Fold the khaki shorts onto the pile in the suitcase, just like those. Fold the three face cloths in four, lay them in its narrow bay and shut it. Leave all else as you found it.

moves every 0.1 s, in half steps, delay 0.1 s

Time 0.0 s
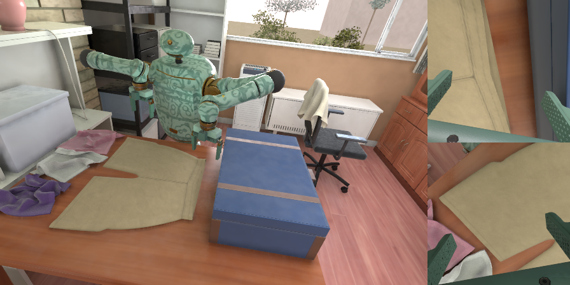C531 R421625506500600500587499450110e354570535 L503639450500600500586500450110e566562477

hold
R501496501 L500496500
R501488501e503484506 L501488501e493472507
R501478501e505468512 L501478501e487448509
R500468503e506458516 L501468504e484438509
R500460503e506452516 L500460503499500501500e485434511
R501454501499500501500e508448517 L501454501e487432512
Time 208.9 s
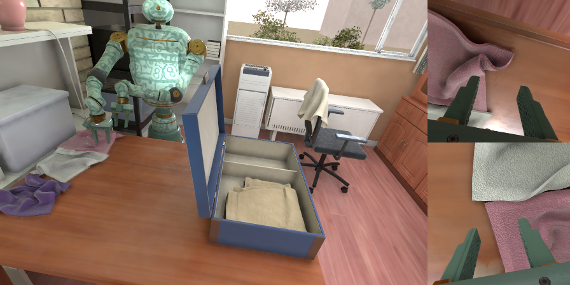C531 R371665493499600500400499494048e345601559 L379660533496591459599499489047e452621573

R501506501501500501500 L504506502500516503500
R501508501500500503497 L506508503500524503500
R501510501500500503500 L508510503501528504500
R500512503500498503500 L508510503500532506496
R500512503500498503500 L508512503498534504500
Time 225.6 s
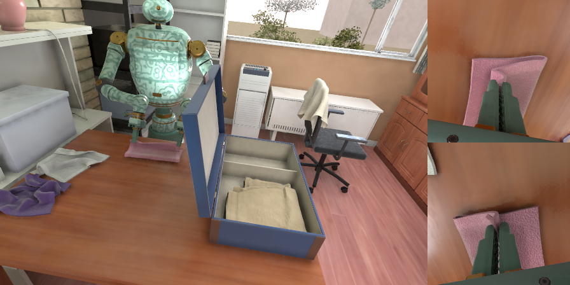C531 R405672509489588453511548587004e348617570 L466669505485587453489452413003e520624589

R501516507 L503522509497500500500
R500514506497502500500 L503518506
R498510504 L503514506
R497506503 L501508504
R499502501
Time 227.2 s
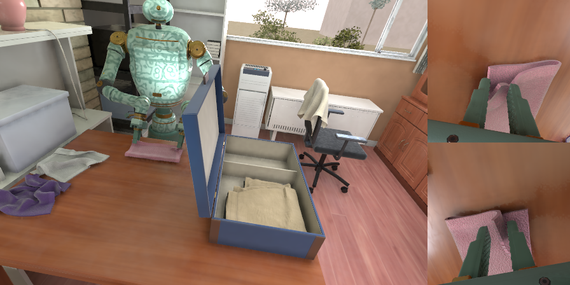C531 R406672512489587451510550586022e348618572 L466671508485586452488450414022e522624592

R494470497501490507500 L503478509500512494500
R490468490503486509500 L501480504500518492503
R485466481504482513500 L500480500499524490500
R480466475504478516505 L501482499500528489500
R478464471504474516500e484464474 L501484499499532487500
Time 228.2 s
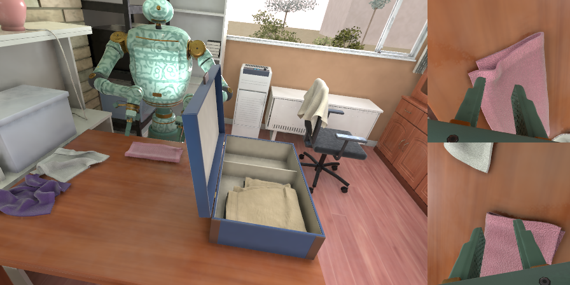C531 R398655500486587452467541585036e342605562 L467662508481589460442456431033e527616584

R477462464505474517500 L500486494499532487500
R479464462505474517504 L500490492499532487500
R477464458504472516500 L499492487498534486500
R476464457504472516500 L499498484499534484503
R476464454504474516500 L498500483501532486500
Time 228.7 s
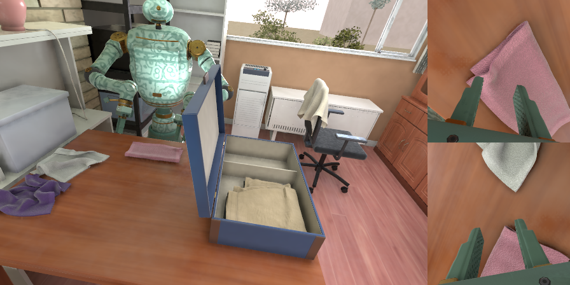C531 R392645490484587452441531575040e341596557 L467659506481592465419465453041e527612579

R478464452504474519500 L496502481499532487500
R479464451504474519500 L497504479499532487500
R478464450505474517504 L498506477499532487500
R475464450504474516500 L497506479499534487500
R476464451502474517500 L498504480498534486504
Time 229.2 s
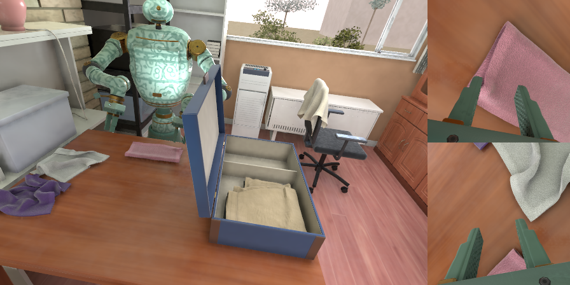C531 R386636477482586452421517560044e344588553 L466661500482594471405476480041e523611572

R479464451502472517500 L499504479498532486500
R481464453504474516500 L498504480499530487500
R480466455504476516500 L498504480499528487500
R483474464502482511503 L498504486499524490500
R488482478501488507500 L499502490499516493500
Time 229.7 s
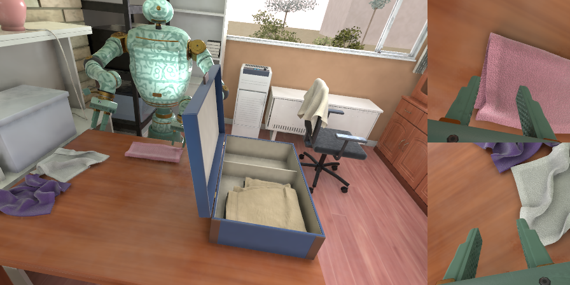C531 R381628464481585451408502540044e350580550 L465662495486596475401487508045e518609567

R493488490500494506500
R499494496 L500498497499502499500
hold
hold
hold
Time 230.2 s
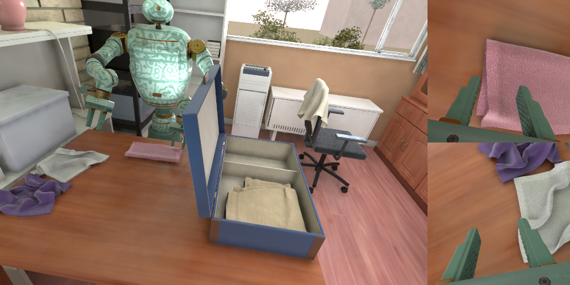C531 R380626461480585451407499536047e352579550 L466662494487596475401490513045e517609566

hold
L500500503
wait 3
L500502500
L500508500
L499518501501498501500
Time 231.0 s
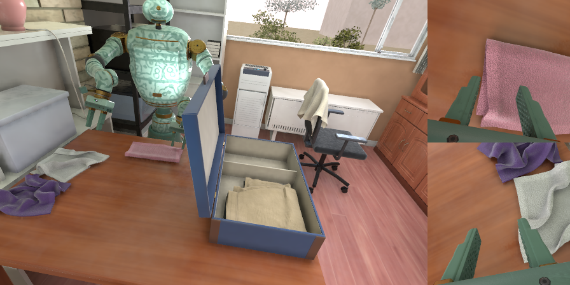C531 R380626462480585451407499537047e352579550 L466663494487596475401490513045e517609566

L499528501501496501503
L499536501
L500540503499496501500
L498538504499496501500
L499532501500496500500
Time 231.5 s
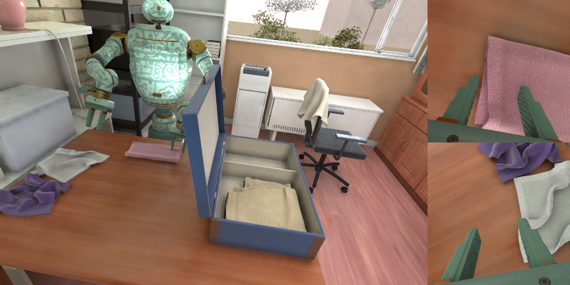C531 R380626462480585451407499537047e352579550 L465671494486596475401489510048e515612567

L500522500500496500500
L500514500
hold
hold
hold
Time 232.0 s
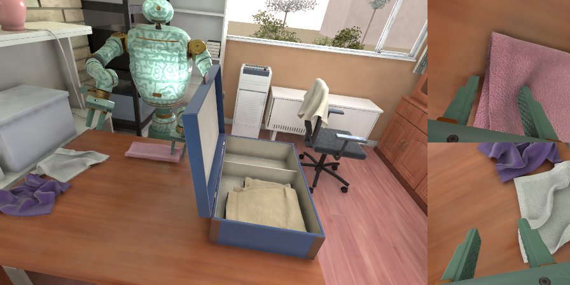C531 R380626462480585451407499537047e352579550 L465676494487596475401488508048e514614568

hold
L500502503
hold
hold
L499504501
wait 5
L499502501500500503495
L494502503501500504500
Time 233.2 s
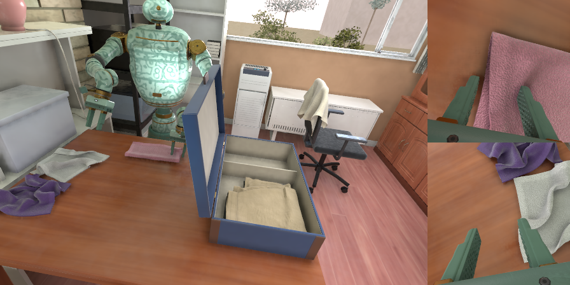C531 R380626462480585451407499537047e352579550 L465676494487596475401489508048e514614568

L491502503501500504495
L489502502501500504500
L490502501500500506494
L489502502500500506500
L490502501500500506494
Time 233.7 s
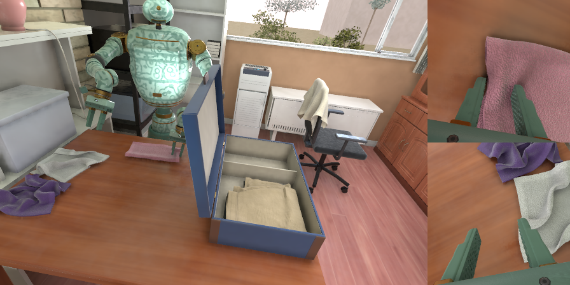C531 R380626462480585451407499536047e352579550 L464676494484596475401486508033e514614568

L490502501501500507500
L492502500500500506495
L492502500501500504500
L490502501501500504494
L490502501500500506500
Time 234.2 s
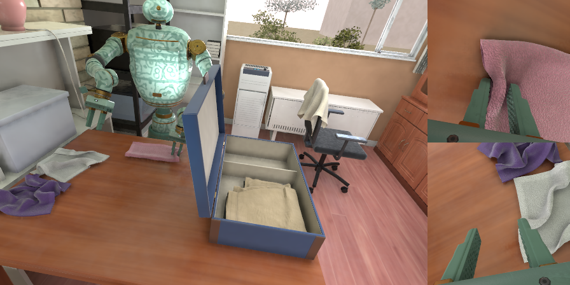C531 R380626462480585451407499537047e352579550 L462676495480595476402481508016e513615568

L493500501500500506494
L493500501
L496502501500500503495
L496502501500500506500
L499502501500500506495
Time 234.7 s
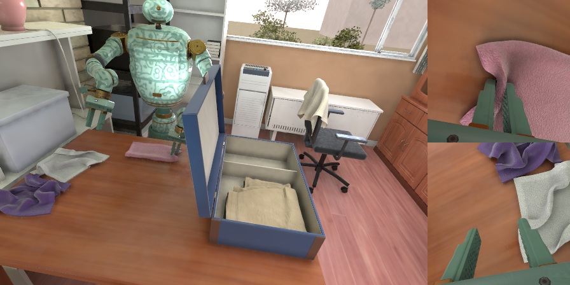C531 R380626462480585451407499537047e352579550 L460676495476594476403478508011e513615569

L499502501501500504495
hold
hold
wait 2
L500500500
L499494501500500497500
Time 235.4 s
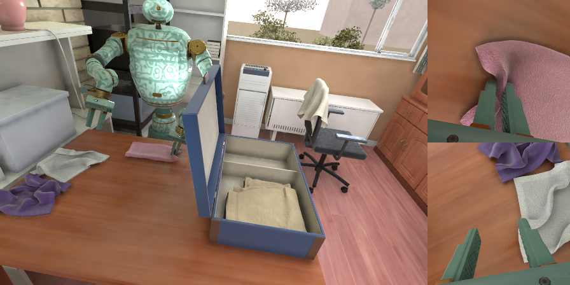C531 R380626462480585451407499537047e352579550 L460676495474593476404475508009e514615569

L499484501499500493500
L497476503499500490500
L493466501499498487500
L489460502499498487500
L483458502499500487500
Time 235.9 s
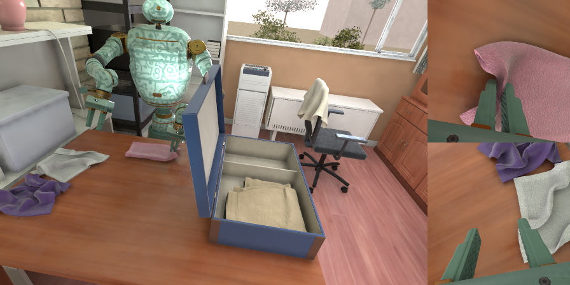C531 R380626462480585451407499537047e352579550 L458669495482595475402484507008e513613567

L479458503501500486500
L474458505501500486500
L472458505499500484500
L467460503499500484500
L466464504499500484500
